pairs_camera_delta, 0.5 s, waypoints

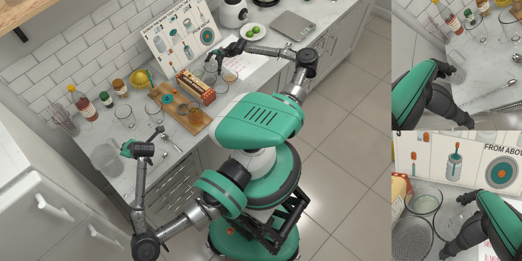R 95 -348 1694, -28 68 67, -52 -70 49, 96, tips 15 -13 123, 24 106 124, 6 106 125, -10 40 66, -21 39 60. L -224 100 1252, 12 50 85, 78 49 -40, 96, tips 15 12 123, 21 -106 124, 4 -106 125, -13 -107 122, -28 -104 102. Base. Camera 2229, -12 -50 -85

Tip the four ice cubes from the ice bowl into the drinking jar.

R: position x=+0 y=+0 z=+0 rotation rx=-0.3 ry=+0.0 rz=+0.7 grip=-13 thumb thumb_x=+0 thumb_y=+11 thumb_z=+2 index index_x=+0 index_y=-12 index_z=+1 middle middle_x=+0 middle_y=-12 middle_z=+0 ring ring_x=+0 ring_y=+0 ring_z=-1 little little_x=+0 little_y=+0 little_z=+0 | L: position x=+0 y=+0 z=+0 | base forward=+0 left=+0 turn_left=+0.0
